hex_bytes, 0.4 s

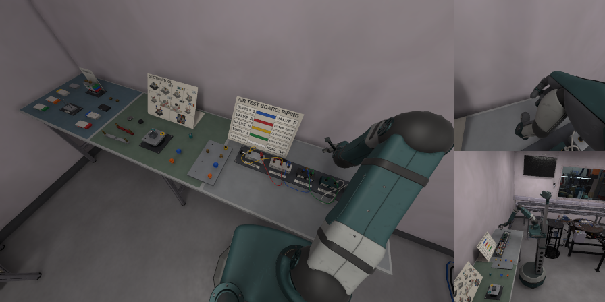R 537 708 521, -12 83 55, 93 -10 36, 21, tips 16 22 107, 17 73 108, 7 43 74. Base. Head 18 55. Camera 1799, 0 82 58, 100 0 0

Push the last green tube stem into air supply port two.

done
